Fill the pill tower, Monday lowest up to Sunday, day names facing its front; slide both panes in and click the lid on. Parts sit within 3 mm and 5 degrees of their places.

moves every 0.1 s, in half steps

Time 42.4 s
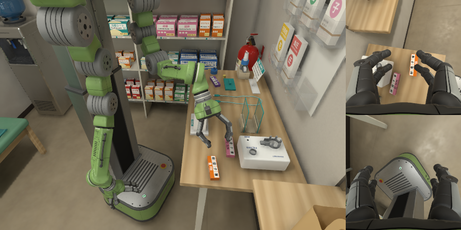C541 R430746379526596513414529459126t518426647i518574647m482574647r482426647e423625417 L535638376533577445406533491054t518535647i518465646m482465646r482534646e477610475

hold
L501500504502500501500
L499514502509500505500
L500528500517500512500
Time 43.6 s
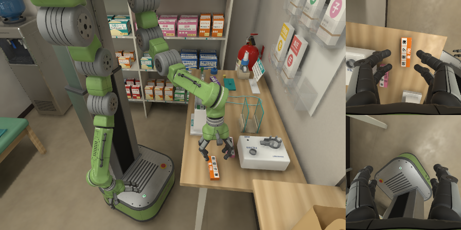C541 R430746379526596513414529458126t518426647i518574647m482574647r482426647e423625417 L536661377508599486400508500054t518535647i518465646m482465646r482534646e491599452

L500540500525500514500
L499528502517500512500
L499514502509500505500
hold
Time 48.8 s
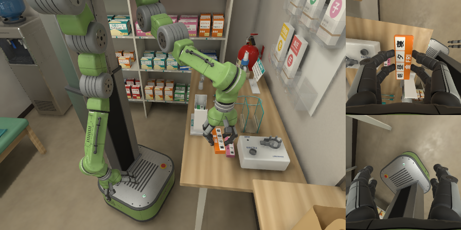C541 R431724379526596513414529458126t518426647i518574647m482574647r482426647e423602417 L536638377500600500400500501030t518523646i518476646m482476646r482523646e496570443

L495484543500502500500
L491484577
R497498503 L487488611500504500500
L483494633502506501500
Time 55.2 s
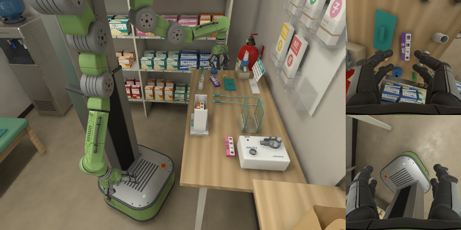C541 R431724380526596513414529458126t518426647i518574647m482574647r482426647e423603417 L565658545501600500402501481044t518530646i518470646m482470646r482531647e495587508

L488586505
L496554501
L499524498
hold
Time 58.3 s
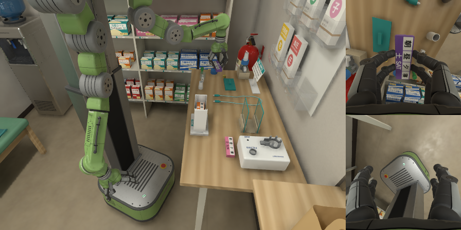C541 R430724379526596513414529458126t518426647i518574647m482574647r482426647e423602416 L563647541501600500400501495030t518524646i518477646m482477646r482523646e493586506

L485412424499580502500
L484442414499588502500
L486462410499592502500
L486480408499592502500
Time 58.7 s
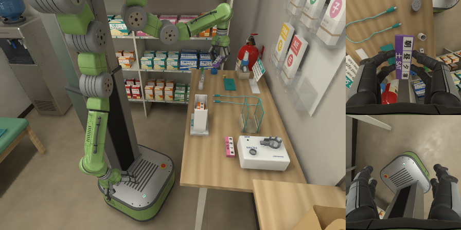C541 R430724379526596513414529458126t518426647i518574647m482574647r482426647e423602416 L561635527501600501410500544030t518524646i518477646m482477646r482523646e488585500

L488490409499592502500
L489496407499590502500
L489500405498590501500
L488500400498588501500e485514481
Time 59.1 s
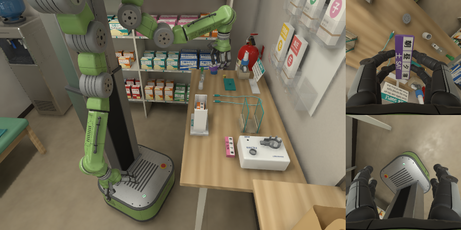C541 R430724379526596513414529458126t518426647i518574647m482574647r482426647e423602416 L559633508500600501455499589030t518524646i518477646m482477646r482523646e483586495

Re501502504 L487500398498588499500e489518482
L486498395498588499500
L482498394500590500500
L476500392499590502500
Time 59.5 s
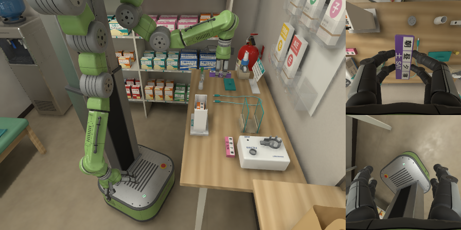C541 R430724380526596513414529458126t518426647i518574647m482574647r482426647e423602417 L556633487501600501516499599030t518524646i518477646m482477646r482523646e481589491

L471500391498588501500
L466498391498588501500
L459498395498588499500
L439500404498588499500
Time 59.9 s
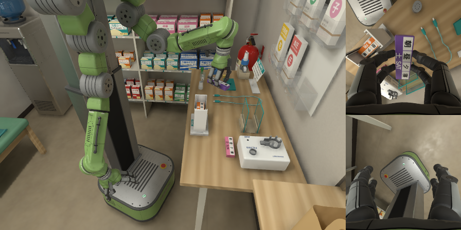C541 R430724379526596513414529458126t518426647i518574647m482574647r482426647e423602417 L549633462500600501577499564030t518524646i518477646m482477646r482523646e479590488

L421502415498588501500
L410506431499586502500
L414512445499582502500
L437524460498562501500
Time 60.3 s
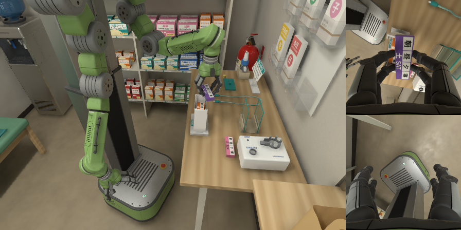C541 R430724379526596513414529458126t518426647i518574647m482574647r482426647e423602417 L533634447501600501600499508030t518524646i518477646m482477646r482523646e472593489

L464532474498540501500
L485524489
L497510497500506500500
hold
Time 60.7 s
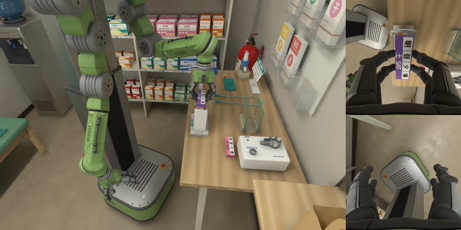C541 R430724379526596513414529458126t518426647i518574647m482574647r482426647e423602417 L528639443500600500599500489030t518524646i518477646m482477646r482523646e470595490

hold
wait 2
L498500501
hold
hold
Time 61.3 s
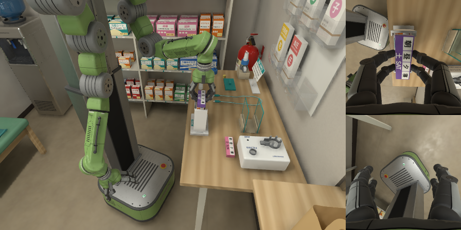C541 R430724379526596513414529458126t518426647i518574647m482574647r482426647e423602417 L528639443500600501599500489030t518524646i518477646m482477646r482523646e470595490

hold
Re500498500 L499504502500498500500e502508499
L499508502502496501500
L500510500502496501500
L500508500500498500500
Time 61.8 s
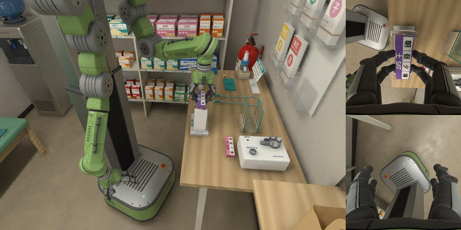C541 R430724379526596513414529458126t518426647i518574647m482574647r482426647e423602417 L528641443500600501600500491030t518524646i518477646m482477646r482523646e470596490

L499512502
L498520501
L498536501
L500546500
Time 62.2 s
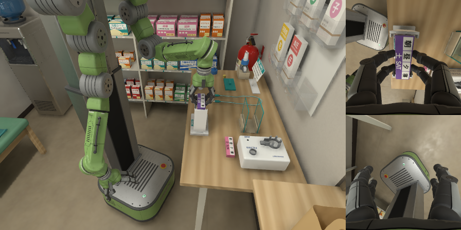C541 R430724379526596513414529458126t518426647i518574647m482574647r482426647e423602417 L528645443500600501600500492030t518524646i518477646m482477646r482523646e469598490

L500544500
L498534501t500490497i500516495m500516495r500484495
L498520501t500497499i500505499m500506499r500494499
Lt500501500i500499500m500499500r500501500
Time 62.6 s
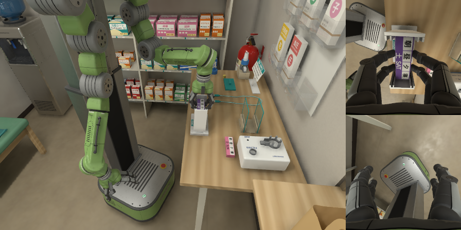C541 R430724379526596513414529458126t518426647i518574647m482574647r482426647e423602417 L528653443500600501600500491031t518524646i518477646m482476646r482523646e469600491

Lt500501500i500499500m500499500r500501500
Lt500502500i500498500m500498500r500502500
L500502500t500502500i500498500m500498500r500502500
hold
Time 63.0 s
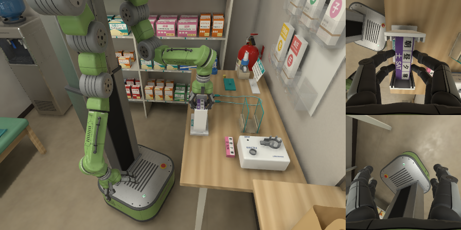C541 R430724379526596513414529458126t518426647i518574647m482574647r482426647e423602417 L528653443500600501600500491036t518527646i518474646m482474646r482526646e469600491

L500494500
L499466502t500501500i500498500m500499500r500502500
L500438500500498500500m500499500
L501424496499488498500m500498500r500502500
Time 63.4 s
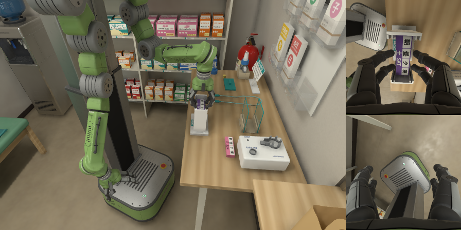C541 R430724379526596513414529458126t518426647i518574647m482574647r482426647e423602417 L528647443500600501600500492039t518528646i518473646m482473646r482528646e469598490

L505428491499476496500t500498500i500502500m500502500r500498500
L510446480497454491500t500496500i500504500m500504500r500496500
L517466472496436486500
L518480468493424483500t500496501i500504501m500504501r500496501
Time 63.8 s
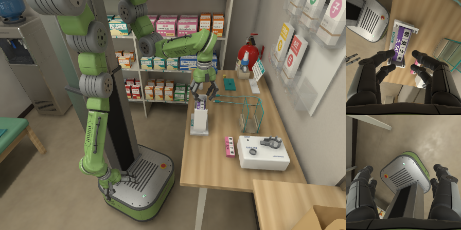C541 R430724379526596513414529458126t518426647i518574647m482574647r482426647e423602417 L530635440507600500597494522034t518525646i518475646m482475646r482525646e471594489

L518486468491422483500t500496501i500504501m500504501r500496501
L518492468486420483500t500496500i500504500m500504500r500495500
L520496468484420483500t500495500i500505500m500505500r500494500
L519498466480420483500t500495500i500506500m500506500r500494500
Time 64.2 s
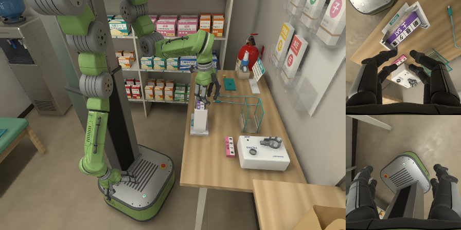C541 R430724379526596513414529458126t518426647i518574647m482574647r482426647e423602417 L535634433519598499570487571025t518520647i518479647m482479647r482520647e472593487

L519500466478422483500t500495500r500494500
L518502468476424484500t500495500i500505500m500505500r500494500
L518504468474424484500t500495500i500506500m500506500r500494500
L521504467471424485500t500495500i500506500m500506500r500494500
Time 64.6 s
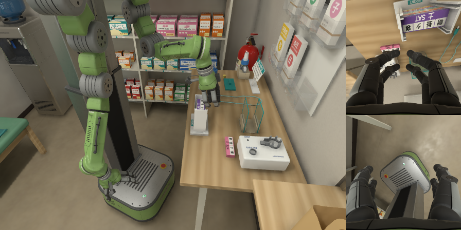C541 R430724379526596513414529458126t518426647i518574647m482574647r482426647e423602417 L539634426531595497521496598012t519514647i518485647m482485647r482513647e472594485

L519508466469426484500t500495500i500506500m500506500r500494500
L518510468467426486500t500495500i500506500m500506500r500494500
L518514468465426485500t500495500i500506500m500506500r500494500
L518516468460428486500t500495500i500505500m500506500
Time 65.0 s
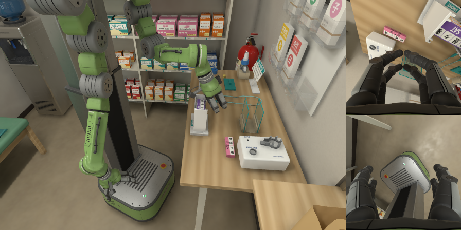C541 R430724379526596513414529458126t518426647i518574647m482574647r482426647e423602417 L544636418543590496469519593000t519508647i518492647m482492647r482507647e473594483

L518522468458430485500t500496498i500507497m500507497r500492497
L518526468456430487500t500489495i500516492m500516492r500484492
L518534468454432486500t500495498i500507497m500507497r500493497
L520548468452434487500r500493497
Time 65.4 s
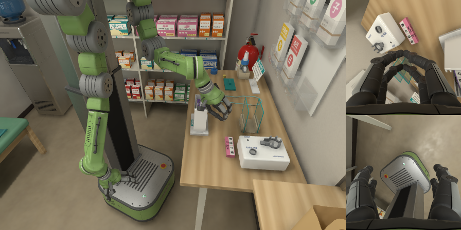C541 R430724379526596513414529458126t518426647i518574647m482574647r482426647e423602417 L548641411554584494434547558000t519506646i518494647m482494647r482505647e474596481

L519564470452436487500t500497499r500494497
L514588475459446490500m500506497
L510604480467460492500t500497498i500506497
L505594491480478496500r500494497
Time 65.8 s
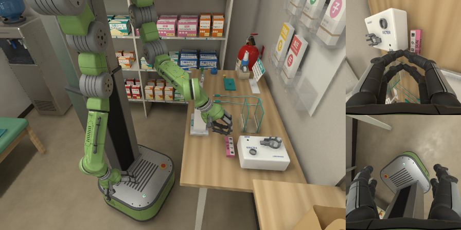C541 R430724379526596513414529458126t518426647i518574647m482574647r482426647e423602417 L552658406563578493424563514000t519506647i518494647m482494647r482506647e475599476

L501568498
L498536501498500499500m500505497
L497514503i500505498
Lr500495498
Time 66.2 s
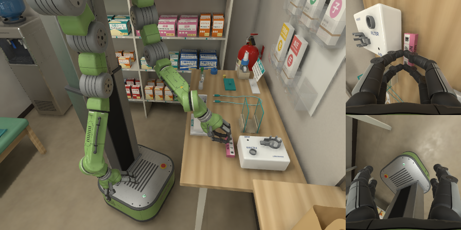C541 R430724379526596513414529458126t518426647i518574647m482574647r482426647e423602417 L552667405564577493424564509000t519506646i518494647m482493646r482506647e476600475

Lm500505498
L501500502r500495498
L515514500i500504498
L528528498t500497499
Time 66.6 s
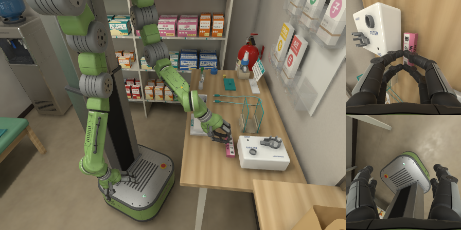C541 R430724379526596513414529458126t518426647i518574647m482574647r482426647e423602417 L553668405564577493424564509000t519506646i518494647m482493646r482506647e477600474

L532532497m500505498
L527530500498502499500
L516524501t500498498r500496497
L506518502
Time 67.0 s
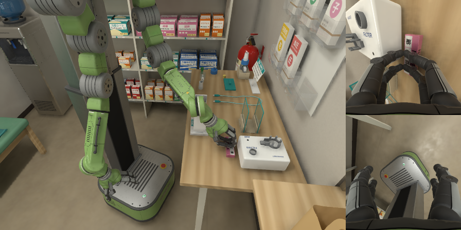C541 R430724379526596513414529458126t518426647i518574647m482574647r482426647e423602417 L559675404564577492424564509000t519506646i518494647m482493646r482506647e480600471

L489510503r500496498
L476502503m500504498
L469500505
L469500505t500492496i500512494m500512494r500488494
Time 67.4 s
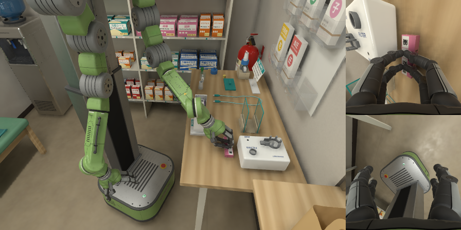C541 R430724379526596513414529458126t518426647i518574647m482574647r482426647e423602417 L556676405564577491424564509000t519507646i518494646m482493646r482506646e479600472

L469500505t500486493i500520489m500521489r500479489
L469498505t500484492i500522487m500523487r500477487
L471498506i500522488
L474500505t500485493m500523488
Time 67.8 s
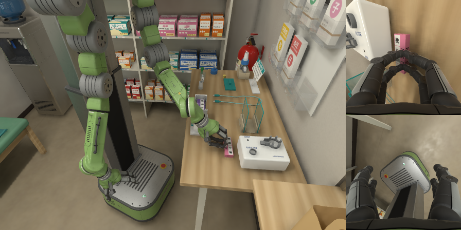C541 R430724379526596513414529458126t518426647i518574647m482574647r482426647e423602417 L550676406564577491424564510000t519505645i518495646m482494646r482505646e476601475

L482500503t500485493
L491496502r500477488
L498488501i500523488
L499482502t500485493m500523488
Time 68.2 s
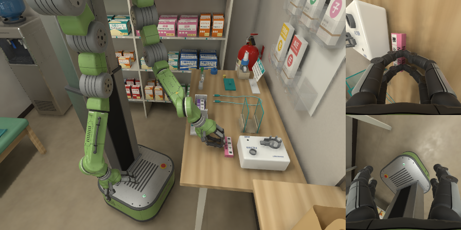C541 R430724379526596513414529458126t518426647i518574647m482574647r482426647e423602417 L547675406564577491424564510000t519505646i518495646m482495646r482505646e475601476

L500486500t500491496i500514493m500514493r500486493
L499494502t500498499i500504498m500504498r500496498
Lt500499499
Li500504498m500504498r500496498
L499496502i500504498m500504498r500496498
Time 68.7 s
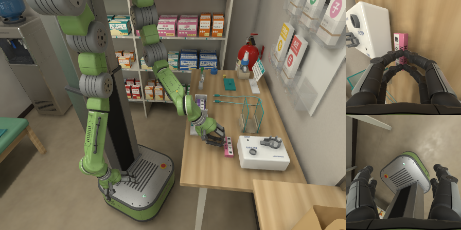C541 R430724379526596513414529458126t518426647i518574647m482574647r482426647e423602417 L547674406564577491424564509000t519506646i518494646m482493646r482506646e474601477

L500480500502500507500t500506500i500495500m500496500r500505500
L502464501504500516500t500520501i500480501m500480501r500520501
L504460499504500528500t500526501i500471501m500471501r500530501
L504472501506500542500t500524500i500474500m500474500r500527500
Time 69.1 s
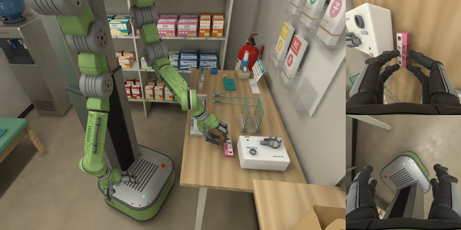C541 R430724379526596513414529458126t518426647i518574647m482574647r482426647e423602417 L547669406555583493418556511028t519523647i518479647m482479647r482521647e476600476

L506480500506500550500r500516499
L507490498507500554500t500505499i500494499m500494499r500506499
L507494498507500554500
L506496500507500552500
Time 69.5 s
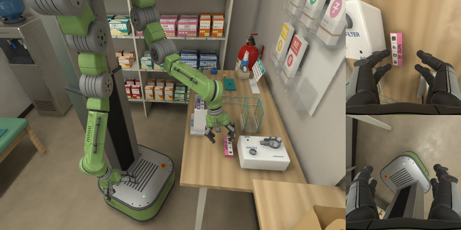C541 R430724379526596513414529458126t518426647i518574647m482574647r482426647e423602417 L548667406522597497403523513056t518536646i518464647m482464647r482536647e486593467

L504498501506500542500m500501500
L504500501504500528500r500499500
L499502502502500515500t500499500i500501500
hold
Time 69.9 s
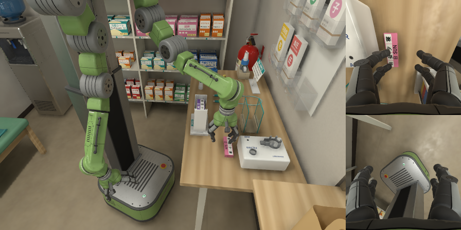C541 R431724379526596513414529458126t518426647i518574647m482574647r482426647e423602417 L548667406500600500401500513056t518536646i518464647m482464647r482536647e496588461

hold
hold
L499500502499498489500t500496500i500505500m500505500r500495500
L499500502498498479500
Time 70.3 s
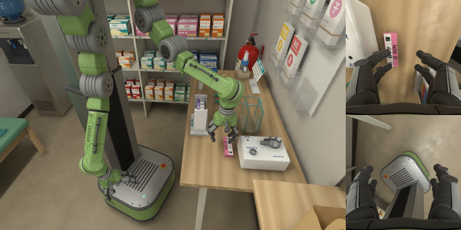C541 R430724379526596513414529458126t518426647i518574647m482574647r482426647e423602417 L548667406502600500401502513053t518534646i518465647m482465647r482535647e495588461

L499500502497500470500t500495500i500505500m500505500r500495500
L500498500496500463500t500496500i500505500m500505500r500495500
L499500502495500461500t500496500i500505500m500505500r500495500
L499500502495500461500t500496500i500505500m500505500r500495500
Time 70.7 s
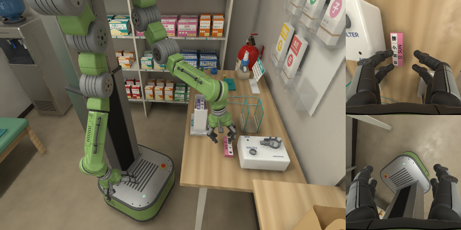C541 R430724379526596513414529458126t518426647i518574647m482574647r482426647e423602417 L549667406526597497404526512041t518529646i518472647m482471647r482529647e486594467

L499500502495500463500t500496500i500505500m500505500r500495500
L500502500495500463500t500496500i500505500m500505500r500495500
L500502500495498463500t500496500i500505500m500505500r500495500
L499502502495498463500t500496500i500505500m500505500r500495500
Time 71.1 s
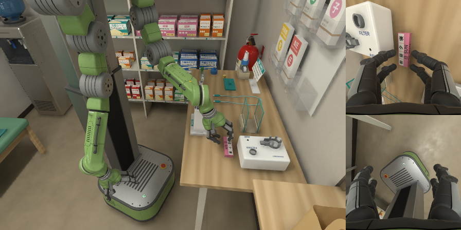C541 R430724379526596513414529458126t518426647i518574647m482574647r482426647e423602417 L550667406550587495414550510031t518524646i518477647m482477647r482523647e479598473

L499500502495500469500t500496500i500505500m500505500r500495500
L499500502497502476500t500496500i500505500m500505500r500495500
Lt500496500i500505500m500505500r500495500
L499500502499500496500t500496500i500505500m500505500r500495500
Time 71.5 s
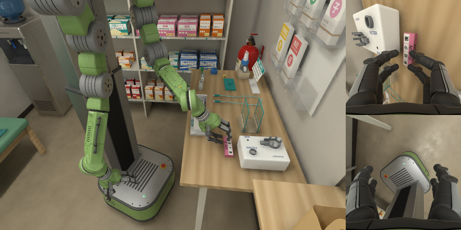C541 R430724379526596513414529458126t518426647i518574647m482574647r482426647e423602417 L550667405564577492424564509020t518519646i518483647m482483647r482517647e475600476

Lt500496500i500505500m500505500r500495500
Lt500496500i500505500m500505500r500495500
Lt500496500i500505500m500505500r500495500
Lt500496500i500505500m500505500r500495500
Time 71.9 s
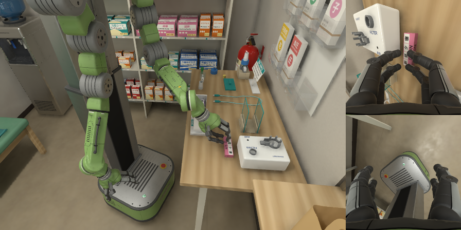C541 R430724379526596513414529458126t518426647i518574647m482574647r482426647e423602417 L551667405564577492424564509010t519514646i518488647m482488647r482512647e475600476

Lt500496500i500505500m500505500r500495500
Lt500496501i500505500m500505500r500494500
Lt500496501i500505500m500505500
L508508500t500495500
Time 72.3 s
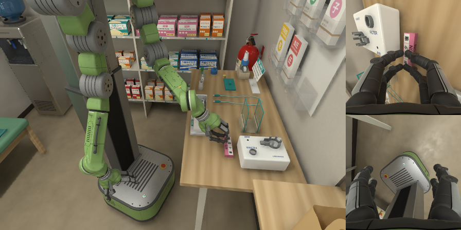C541 R430724379526596513414529458126t518426647i518574647m482574647r482426647e423602417 L551667405564577492424564509000t519509647i518494647m482493647r482507647e475600476

L521522498t500498499i500502499m500503499r500497499
L532532497t500494497i500509496m500510496r500490496
L532534497t500495498i500508497m500508497r500491497
L523530499i500507498r500492497
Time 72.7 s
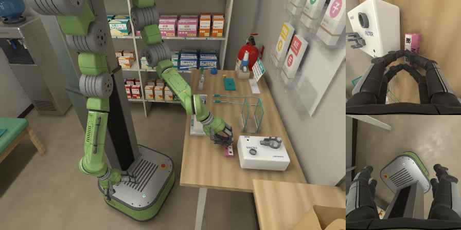C541 R430724379526596513414529458126t518426647i518574647m482574647r482426647e423602417 L556673405564577493424564509000t519507647i518495647m482494647r482506647e479600472

L508522500i500506498
L495514503t500496498
L482504505i500506497
L475502505i500506497m500507497r500493497
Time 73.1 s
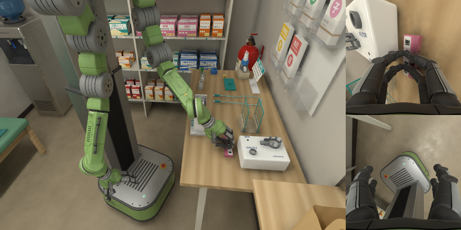C541 R430724379526596513414529458126t518426647i518574647m482574647r482426647e423602417 L556676405564577492424564509000t519507646i518495647m482494648r482506648e479600471

L474502505t500491496i500515493m500516492r500485492
L474502505t500485492i500523487m500524486r500477486
L474500505t500484492i500524486m500525486r500475486
L480500504r500476486
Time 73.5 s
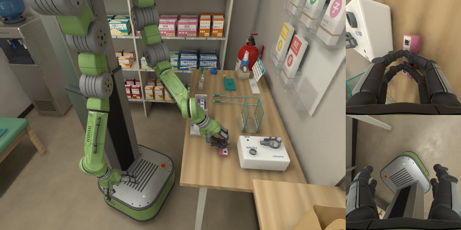C541 R430724379526596513414529458126t518426647i518574647m482574647r482426647e423602417 L551676405564577492424564509000t519506646i518496647m482494647r482505647e477601473

hold
L498494501
L499484502
L500482500
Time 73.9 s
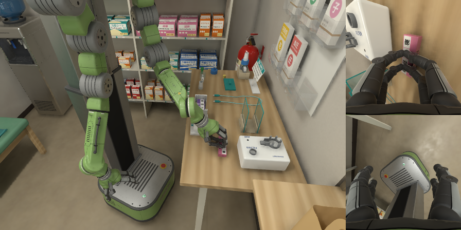C541 R430724379526596513414529458126t518426647i518574647m482574647r482426647e423602417 L550675405564577492424564509000t519506646i518496647m482495647r482505647e476601474

L499488502
hold
hold
L500496500
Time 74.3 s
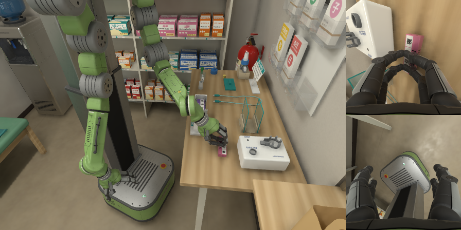C541 R430724379526596513414529458126t518426647i518574647m482574647r482426647e423602417 L550674406564577492424564509000t519506646i518496647m482495647r482505647e476601475

L500478500502500509500
L502460501502500520500t500491495i500514492m500515492r500485492
L504460501504498535500t500498499i500505498m500505498r500495498
L506472502506500548500t500499499i500504498r500496498
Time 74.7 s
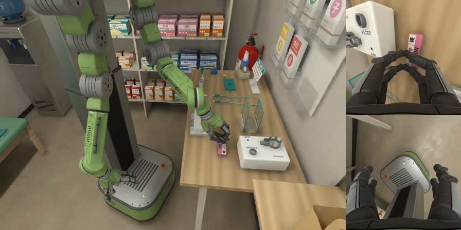C541 R430724379526596513414529458126t518426647i518574647m482574647r482426647e423602416 L550668406550586495414550510000t519507646i518495647m482494647r482506647e478598474

L506484500506500556500t500505500i500496500m500497499r500503499
L507492498505500558500t500516501i500483501m500484500r500517500
L507498498506500550500t500523500i500474500m500475500r500525500
L504500499504500537500t500520500i500476500m500477500r500523500
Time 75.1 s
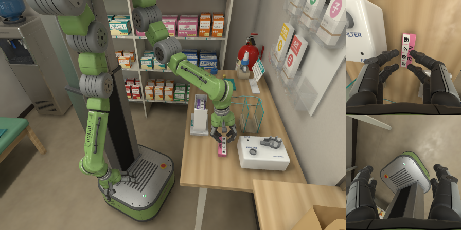C541 R430724379526596513414529458126t518426647i518574647m482574647r482426647e423602417 L551667405516599498402516512031t518525647i518478647m482478647r482522647e490591465

L499502502502500520500i500486500
Lt500503500i500494500
L497498503m500499500r500502500
hold
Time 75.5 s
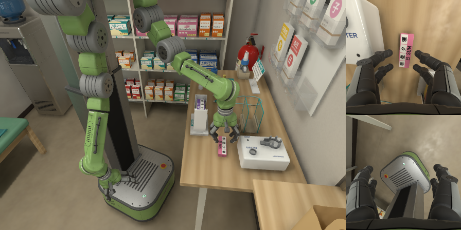C541 R430724379526596513414529458126t518426647i518574647m482574647r482426647e423602417 L551667405510599499401511512047t518532647i518469647m482468647r482532646e493589463

L500502500r500499500
L499518496500506500500t500499500i500501500m500501500
L496534493500512500500t500498500i500502500m500502500r500497500
L496542493500510500500t500496499i500507498m500506499r500495499
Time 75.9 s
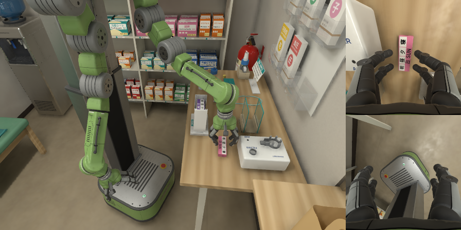C541 R430724379526596513414529458126t518426647i518574647m482574647r482426647e423602417 L550672404510599498402510517044t518530647i518470647m482470647r482530647e494590461

L497542497500506500500t500498500i500502500m500502500r500498500
L498536499
L498530501t500498500i500502500m500502500r500498500
L498520501t500495500i500505500m500505500r500496500
